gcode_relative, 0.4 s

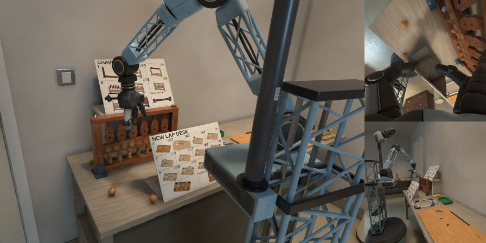R 500 426 1042, 1 -10 -100, 90 -44 5, 45, tips 0 -36 158, 30 124 157, 0 33 161, -30 124 157. Base. Camera -519 640 1469, 85 -38 -35, -39 -92 6

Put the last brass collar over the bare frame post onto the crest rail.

G91 G1 X-24.9 Y80.9 Z-34.7 A-1.6 B0.9 C8.3 S45.4
